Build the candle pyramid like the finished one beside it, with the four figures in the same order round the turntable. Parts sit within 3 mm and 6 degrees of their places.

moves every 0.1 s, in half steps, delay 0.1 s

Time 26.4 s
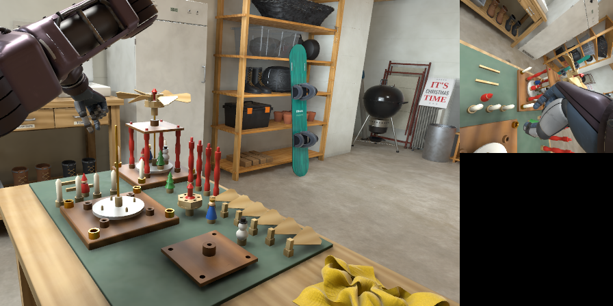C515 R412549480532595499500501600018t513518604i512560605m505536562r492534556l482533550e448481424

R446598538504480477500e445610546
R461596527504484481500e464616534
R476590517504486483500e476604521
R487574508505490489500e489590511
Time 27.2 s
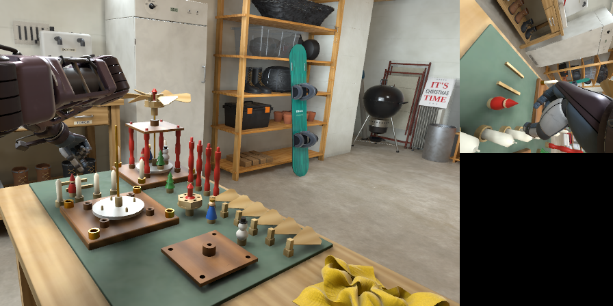C515 R402577489549587508484500599018t513518604i513561605m505536562r492534556l482533550e438511432

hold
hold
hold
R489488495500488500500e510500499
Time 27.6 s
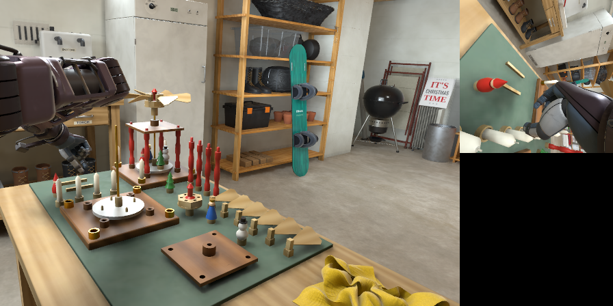C515 R402577489549587508484500599018t513518604i513561605m505536562r492534556l482533550e439511432

R479478492500474500500
R471480491500466500500
R469486489500464500500
R465494490500464500500
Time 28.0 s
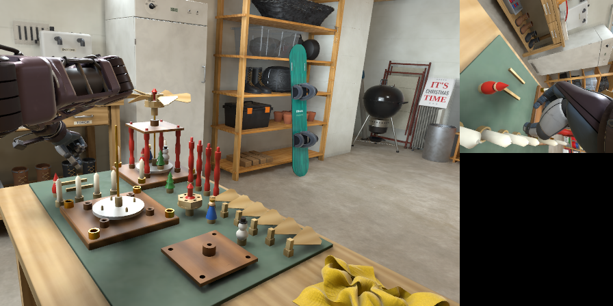C515 R397574488547587518464500593018t513518604i513561605m505536562r492534556l482533550e442509431

R467496490500464500500
R467498490500464500500
R467500490500464500500
R465504490500464500500
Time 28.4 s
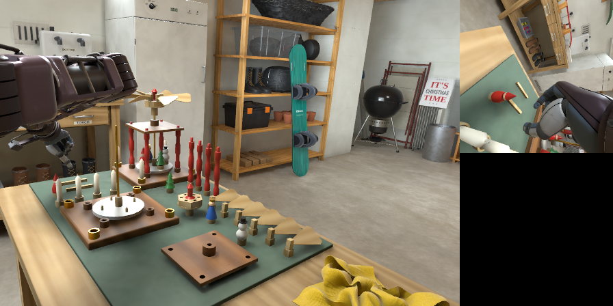C515 R391573486542586528444500583018t513518604i513561605m505536562r492534556l482533550e443509431

R467508490500464502500
R471514491500470502500
R477520495500478500500e515562494
R487516495500488500500e515560494
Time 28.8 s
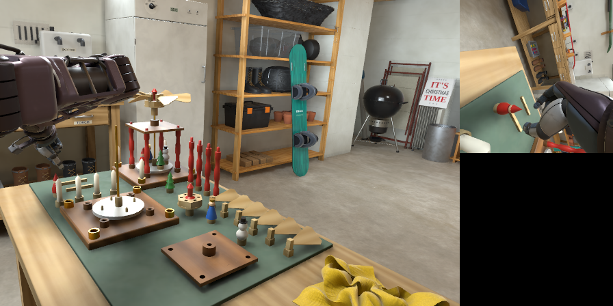C515 R383576485533587537426500567018t513518604i513561605m505536562r492534556l482533550e445513430

R498508498e511534495
hold
hold
hold
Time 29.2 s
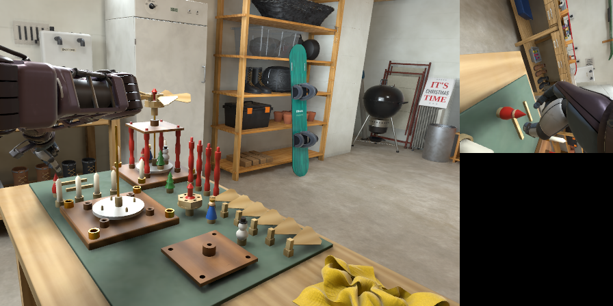C515 R383577485532587538424500565018t513518604i513561605m505536562r492534556l482533550e446518430

R500524498
R500546498e499544494
R498552498e497556492
R498542498e497546492
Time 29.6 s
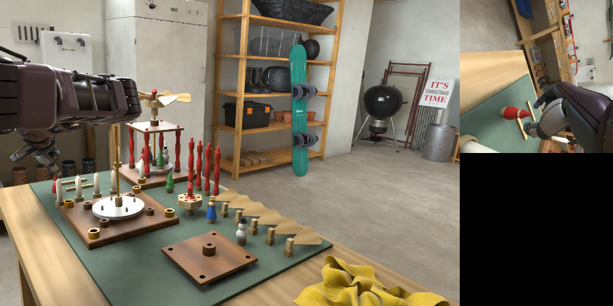C515 R383583485532587538424500565018t513518604i513561605m505536562r492534556l482533550e446524429

R498524498
hold
hold
hold
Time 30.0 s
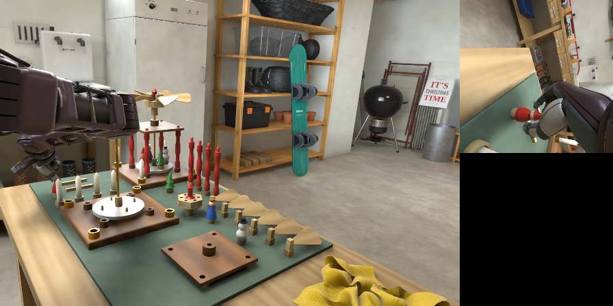C515 R383587485532587538424500565018t513518604i513561605m505536562r492534556l482533550e446527428

Rt500505500i500495500
R500498500
Ri500495500
Rt499504500i500495500
Rt499504500i500495500
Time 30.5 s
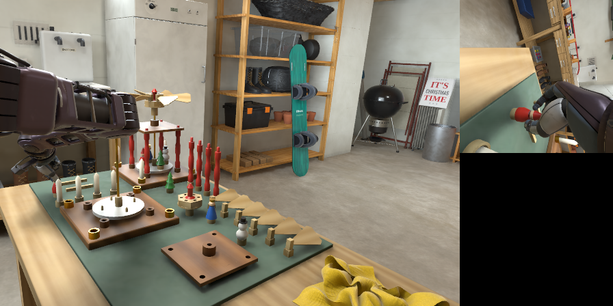C515 R383587485532587538424500565009t513524604i513554606m505536562r492534556l482533550e446527428

Ri500495500
Rt500504500i500494500
Rt500504500i501494500
Rt501504499i501496498r500500499l500500499
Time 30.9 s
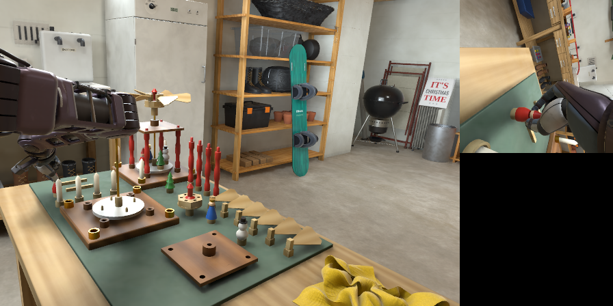C515 R383587485532587538424500565006t512525605i513551606m505536562r492534556l482533550e446527428

Rt501507498i501493497m500500498r500500497l501500498
Rm500500497
Rt501509498i501492498l501500498
Rm500500497r500500498l500500498
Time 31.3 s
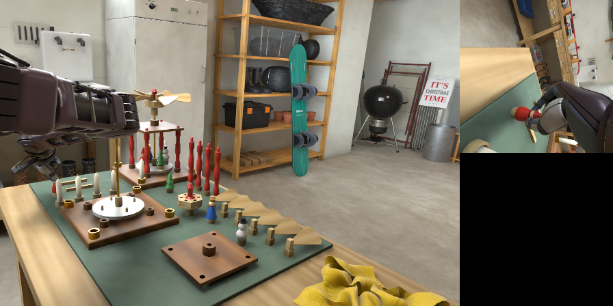C515 R383587485532587538424500565005t513526605i513550605m505536559r492534553l483533548e446527428

Rr500500498l500500498
hold
Rm500500497r500500498l500500498
hold
R500496498500498500500
R500476498500494500500
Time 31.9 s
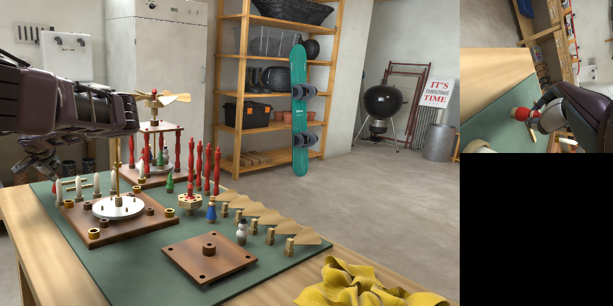C515 R383587485532587538424500565005t513526605i513550606m505537555r492534550l482533545e446527428

R504450496500490498500m500501499r500501499l500501499
R513424488500482498500
R524406479500474498500
R540406465498468500500e572416482
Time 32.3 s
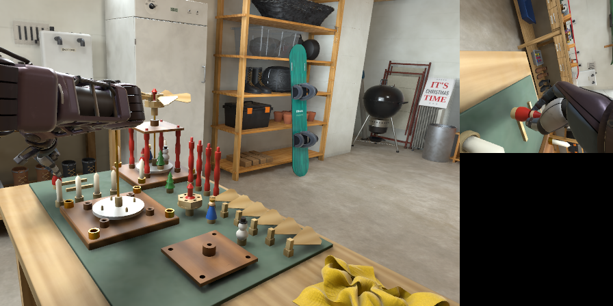C515 R386573483528586541417501556005t513526605i513550606m505538555r492535549l482534544e453517428

R555412454498464498500
R570430442498462498500
R581446435498462498500
R586464428498460498500
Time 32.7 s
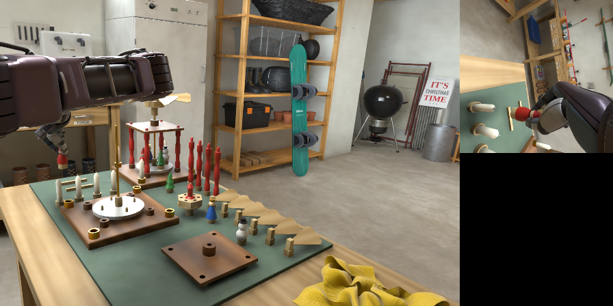C515 R396560474519587546407502536005t513526605i513550606m505538555r492535549l482534544e471502418

R588478428498460498500e587444418
R592492425498460498500
R590504427498462498500
R583524430500462498500
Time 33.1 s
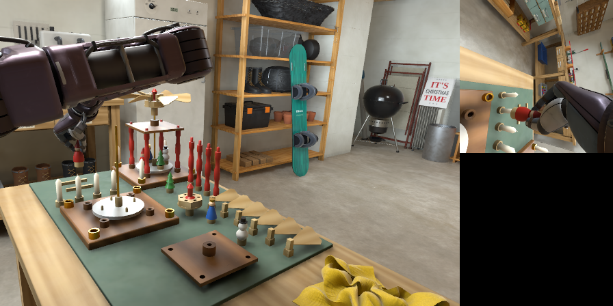C515 R414556460507587550400503509005t513526605i513550606m505538555r492535549l482534544e488493401

R575546437500464498500
R557566453498468498500
R537574470498474498500
R517566486498482498500
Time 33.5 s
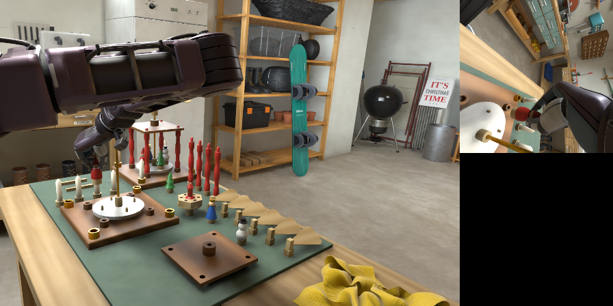C515 R428567448495587550401504483005t513526605i513550606m505538555r492535549l482534544e497504389

R505550493500490498500
R502528498500494498500
R500512498
hold
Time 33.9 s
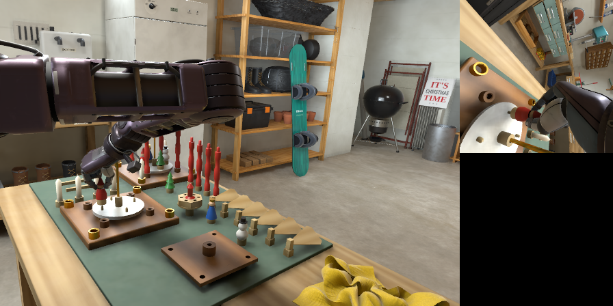C515 R429574447493587549403504478005t513526605i513550606m505538555r492535549l482534544e497509389

hold
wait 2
R496500500
R494504501
R496508500
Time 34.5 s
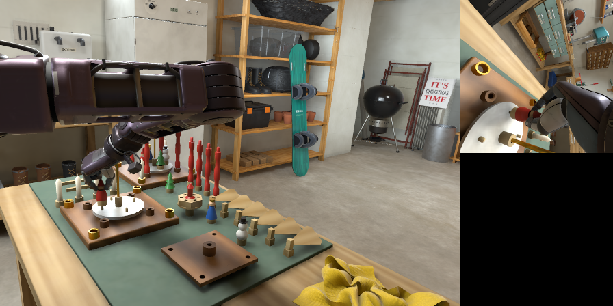C515 R429575447493587549403504478005t513526605i513550606m505538555r492535549l482534544e497509390

R498512500
R498512498
R498510498
R498510498
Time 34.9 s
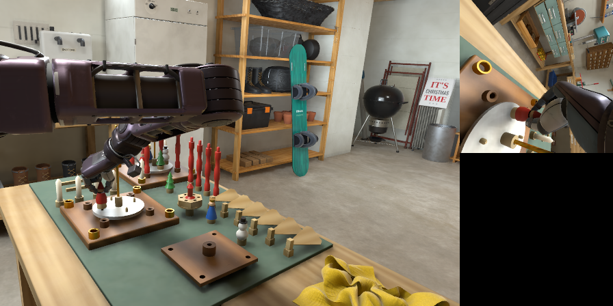C515 R429577447493587549403504478005t513526605i513550606m505538555r492535549l482534544e497511390

R498508500
hold
hold
R498500498
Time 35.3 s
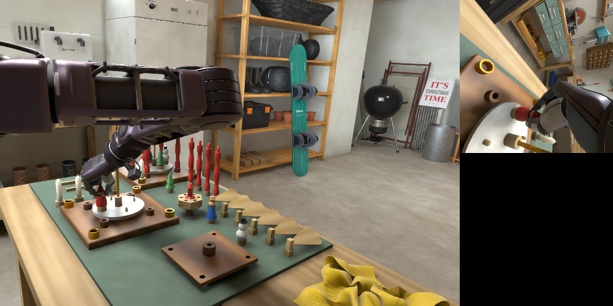C515 R429578447493587549403504478005t513526605i513550606m505538555r492535549l482534544e497511390

hold
Rt501506498i501494498
Rt500502500i500498500
Rt500499500i500501500
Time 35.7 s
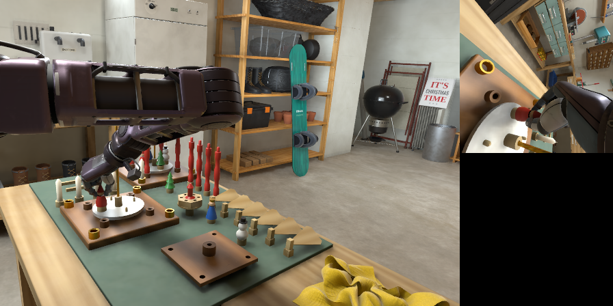C515 R429578447493587549403504478006t512526605i513551606m505538555r492535549l482534544e497511390

Rt500497500i500503500
Rt500495500i499505500
Rt500493499i499509499m500499503r500500502l500500501
Rt500496500i499506500m500499504r500500503
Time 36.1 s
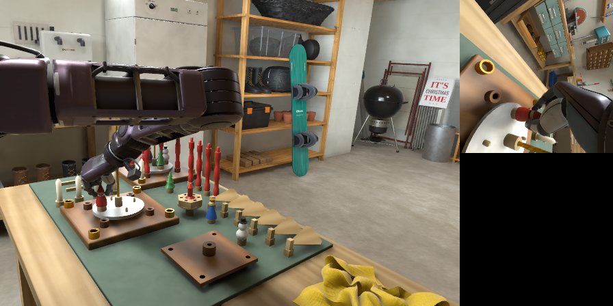C515 R429578447493587549403504478013t512521605i512556606m505537555r492535549l482534544e497511390

Ri500503500m500501504r500500503l500499504
Rm500501503r500500503
Rt500501500m500500502l500499503
R498498500m500500502l501499502
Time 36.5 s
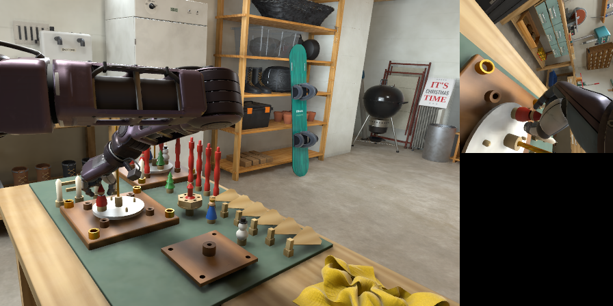C515 R429578447493587549403504478016t512520605i512559606m505537560r492535554l482532549e497511390

Rr500500502l500500501
Rm500500502l500500501
hold
Rr500499501
hold
R498486498t500496500i500503500e502488500
R498462498
